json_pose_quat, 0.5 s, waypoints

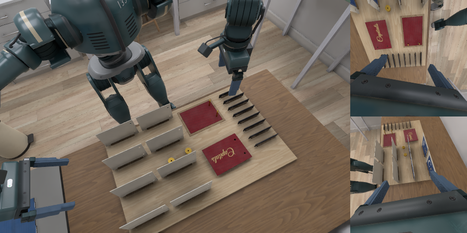R 500 -340 240, 18 68 -71, 98 -15 11, 110. L 501 190 248, 0 0 -100, -88 47 -1, 110. Base. Camera 750 -141 700, -45 23 -86, 58 81 -8
{"right": {"position": [0.500, -0.340, 0.240], "rotation": [0.210, -0.687, -0.618, -0.321], "gripper": 0.110}, "left": {"position": [0.501, 0.190, 0.248], "rotation": [0.001, -0.514, 0.858, -0.003], "gripper": 0.110}, "base": [0.000, 0.000, 0.000]}

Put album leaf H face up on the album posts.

{"right": {"position": [0.530, -0.302, 0.250], "rotation": [0.171, -0.728, -0.617, -0.246]}}
